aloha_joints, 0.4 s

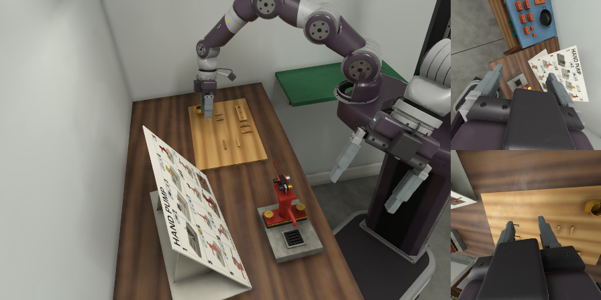R joints 60 50 6 79 -155 -46 126, 363 -585 114, 27 13 -95, -37 -90 -23, 51. L joints -9 2 9 104 0 30 41, 513 115 373, 56 -9 -82, 42 -83 38, 94. Torso joints 690. Base. Camera 909 292 815, -43 -62 -66, -77 63 -8
[-0.156, 0.039, 0.153, 1.817, 0.008, 0.529, 0.714, 1.00, 1.055, 0.868, 0.112, 1.378, -2.707, -0.811, 2.198, 0.54, 0.690, 0.000, 0.000, 0.000]

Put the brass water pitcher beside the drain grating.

[-0.156, 0.041, 0.153, 1.814, 0.005, 0.529, 0.718, 1.00, 1.222, 0.920, 0.160, 1.287, -2.454, -0.550, 1.861, 0.54, 0.690, 0.000, 0.000, 0.000]
